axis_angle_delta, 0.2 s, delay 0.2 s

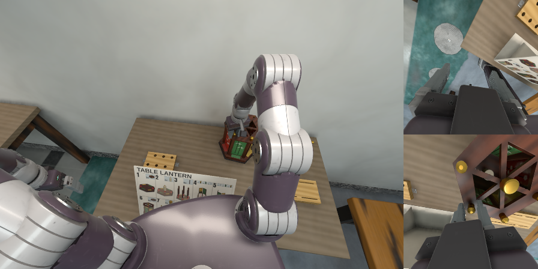R 442 -266 229, 1 0 -100, 5 -100 0, 30. L 279 420 311, -1 -1 -100, 0 -100 1, 94. Base. Camera 12 -14 920, 55 -12 -83, -21 -98 0

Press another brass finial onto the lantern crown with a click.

right position: -0.6 -2.5 5.7
left position: 0.0 0.0 0.0
base: 0.0 0.0 0.0
